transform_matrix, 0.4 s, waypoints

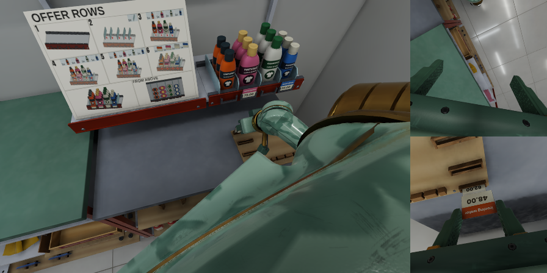R 295 -431 911, 48 -23 -85, 44 90 1, 55. L 324 379 1350, 1 1 -100, -43 90 0, 110. Base. Head -41 56. Camera 90 -46 1456, 42 -36 -83, -66 -75 0
right matrix: -0.759 0.439 0.481 0.295 0.374 0.898 -0.230 -0.431 -0.533 0.006 -0.846 0.911; gripper: 0.055
left matrix: -0.902 -0.431 0.007 0.324 -0.431 0.902 0.006 0.379 -0.009 0.002 -1.000 1.350; gripper: 0.110
base: 0.000 0.000 0.000
head: -0.717 0.986

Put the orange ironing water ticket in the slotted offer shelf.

right matrix: -0.760 0.439 0.480 0.353 0.374 0.899 -0.230 -0.428 -0.532 0.005 -0.847 0.994; gripper: 0.045
left matrix: -0.902 -0.431 0.007 0.324 -0.431 0.902 0.005 0.379 -0.009 0.002 -1.000 1.350
